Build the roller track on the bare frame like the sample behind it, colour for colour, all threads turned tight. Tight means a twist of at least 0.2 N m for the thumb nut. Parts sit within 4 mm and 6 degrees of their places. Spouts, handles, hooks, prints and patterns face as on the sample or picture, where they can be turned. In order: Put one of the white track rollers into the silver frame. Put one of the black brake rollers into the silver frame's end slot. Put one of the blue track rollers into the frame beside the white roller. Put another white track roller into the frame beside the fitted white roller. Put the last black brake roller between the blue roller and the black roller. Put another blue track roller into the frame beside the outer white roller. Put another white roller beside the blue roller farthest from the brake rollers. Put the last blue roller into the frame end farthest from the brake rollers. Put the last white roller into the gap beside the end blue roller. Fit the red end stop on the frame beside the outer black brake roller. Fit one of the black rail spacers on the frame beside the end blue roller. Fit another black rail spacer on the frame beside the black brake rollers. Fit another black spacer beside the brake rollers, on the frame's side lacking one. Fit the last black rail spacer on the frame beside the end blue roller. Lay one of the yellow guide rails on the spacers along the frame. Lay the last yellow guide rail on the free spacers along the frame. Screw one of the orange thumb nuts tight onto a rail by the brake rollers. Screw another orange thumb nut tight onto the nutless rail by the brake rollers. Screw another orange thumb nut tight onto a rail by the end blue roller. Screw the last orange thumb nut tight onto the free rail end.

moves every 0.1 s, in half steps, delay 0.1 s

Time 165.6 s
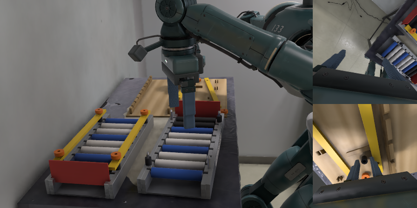C520 R541637704497600500404497526028e601562663 L509569430500600500481500598110e570546400

R504522498
hold
hold
R502508499
R501492497501498497494
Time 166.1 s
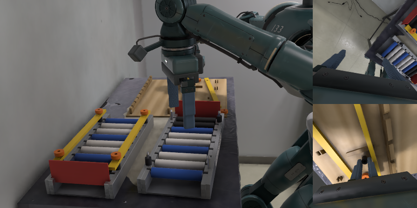C520 R541637704499600500403500526017e600562662 L508569430500600500481500598110e570547400

R499460494
R496426488500500500500
R490408469
R486410449
R479424427
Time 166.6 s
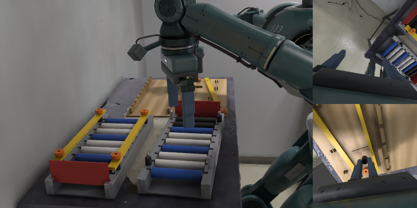C520 R539620697500600500403500525016e606557663 L508569431500600500481500598110e570546400

R475440411
R474460401
R473474394
R472488390497500499500e486490499 Le498500501
R472494388
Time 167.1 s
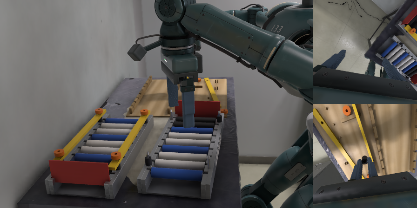C520 R533610672500600500403500525016e607555664 L508569431500600500481500598110e570546400

R471498391
R473500392499500498500
R472500390
R472500390
R472500390
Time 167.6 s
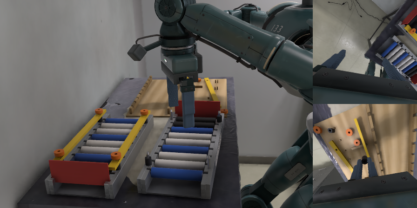C520 R525609643501600500403501525016e597554662 L508569430500600500481500598110e570547400

R471500391e441492484
R471500391e437490480
R472500390
R472500390499500498500
R472498390
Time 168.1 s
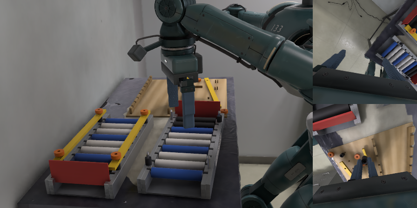C520 R518609614502600500403502525016e579553656 L508569431500600500481500598110e570546400

R473502392
R473504392
R472506393e426496442
R472510393e426496435
R475518402 Le497506499
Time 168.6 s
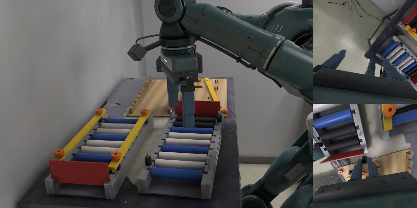C520 R511611585503600500403503525016e559553642 L508569431500600500481500598110e570546400

R481524419
R490528451
R495522478
R498516496
R500508500
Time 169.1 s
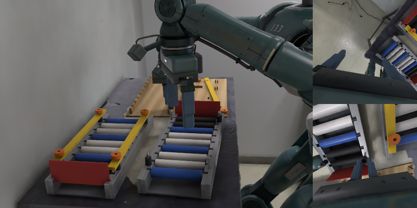C520 R508616574502600499403502526016e552556633 L508569431500600500481500598110e569547400

hold
R500500500
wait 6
R500500500499500503500
R500502500500500504500
R500506500
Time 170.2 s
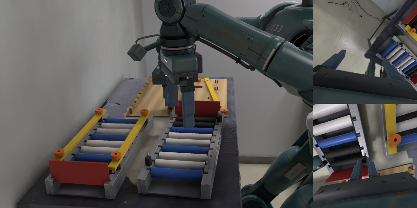C520 R508617574501600499403501525016e552556634 L508569431500600500481500598110e569547400

R500510500
R499512498
R500512500
R500510500
R500512500
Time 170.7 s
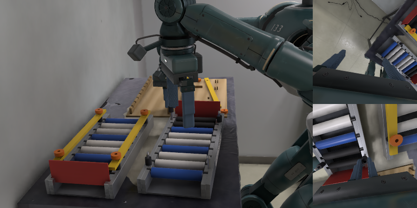C520 R508619573500600499403500525016e552557634 L508569431500600500481500598110e569547400

R500516500
R500522500
R498502501
hold
hold
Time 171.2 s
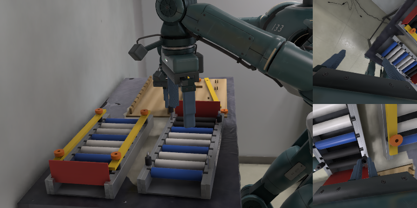C520 R508619573500600499403500525016e552557634 L508569431500600500481500598110e570547400

hold
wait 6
R499502498
R501502497
hold
R504502498
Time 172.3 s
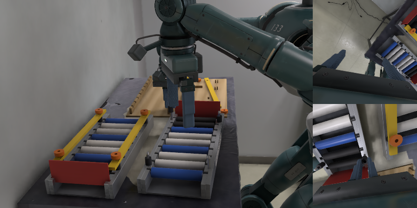C520 R508619573500600500403500526016e552557633 L508569431500600500481500598110e569547400

hold
R503502501
hold
R501502502
R499502503
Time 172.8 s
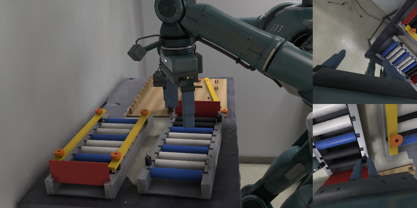C520 R508619573500600499403500525016e552557634 L508569431500600500481500598110e570547400

hold
R497502499
R499502498
R501504497
R502508499
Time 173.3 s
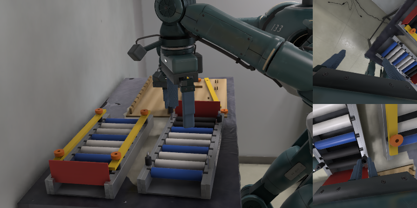C520 R508620573500600499403500526016e552557634 L508569431500600500481500598110e569547400

R502510499
R500512500
R500512500
R500512500
R500510500
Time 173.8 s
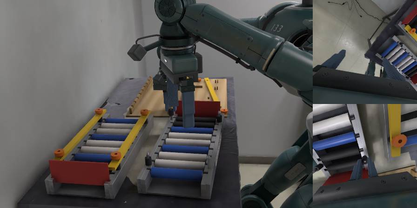C520 R508623573500600499403500526016e552559634 L508569431500600500481500598110e569547400

R500510500
R500512500
R500512500
R500512500
R500510500
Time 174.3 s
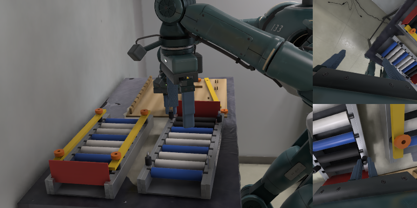C520 R508625573500600499403500526016e552560633 L508569431500600500481500598110e569547400

R500510500
R499508498
R499504498500500500511
hold
hold
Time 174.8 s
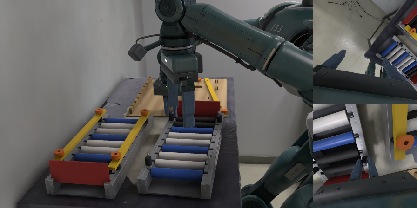C520 R508627573500600499403501526027e552561633 L508569431500600500481500598110e569547400

hold
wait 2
R500488500
R500474500
R500454500
R501442502
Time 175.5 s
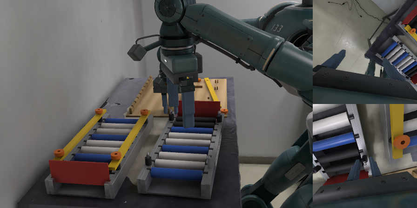C520 R508622573500600499403500525027e552559633 L508569431500600500481500598110e569547400

R501448502
R500466500
R500484500
R500494500
hold
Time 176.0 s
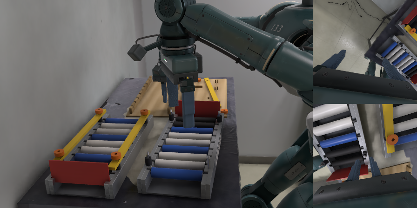C520 R508614573500600499403500525027e552555634 L508569431500600500481500598110e569547400

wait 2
B498505500
B495512500
B491521500
B489527501
B488531501
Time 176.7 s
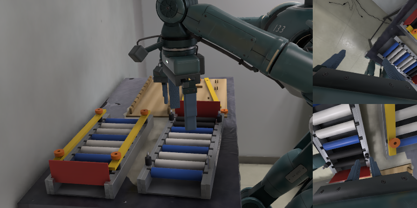C520 R509614567500600499403501525027e554555626 L510569425500600500481500598110e571547392

B488530501
B489527500
B491521500
B494514500
hold
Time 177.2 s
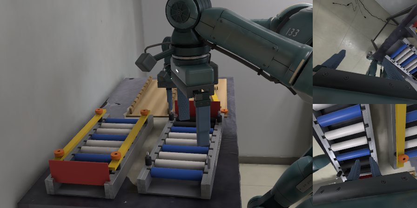C520 R513614552500600499403500525027e557555612 L513569409500600501481500598110e575547379

hold
hold
hold
hold
hold
